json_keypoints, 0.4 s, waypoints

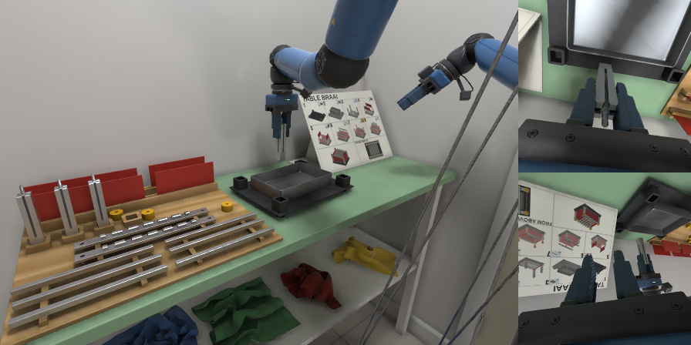R 439 -188 254, 47 53 -70, -75 66 -1, 26. L 572 166 161, 0 0 -100, -27 96 0, 26. Base. Camera -227 561 362, 87 -35 -35, -37 -93 0
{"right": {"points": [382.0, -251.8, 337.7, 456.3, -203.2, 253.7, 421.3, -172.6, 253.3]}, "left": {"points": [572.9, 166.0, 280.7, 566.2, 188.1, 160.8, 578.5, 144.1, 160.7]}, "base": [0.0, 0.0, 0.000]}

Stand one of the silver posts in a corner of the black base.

{"right": {"points": [381.8, -251.8, 337.8, 456.1, -203.2, 253.8, 421.2, -172.6, 253.4]}, "left": {"points": [599.8, 76.0, 276.9, 596.4, 85.6, 156.9, 602.0, 66.4, 156.9]}, "base": [-0.1, -0.1, 0.000]}
